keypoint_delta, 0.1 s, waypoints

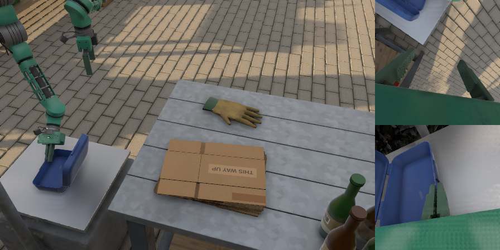R -621 1149 1009, -5 57 -82, -97 15 17, 2. L -395 755 1199, 0 100 0, -10 0 99, 104. Base. Camera 1597, 0 67 74, 100 0 0

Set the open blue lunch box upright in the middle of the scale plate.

R500506500496501501504499499 L500500499 B500500500
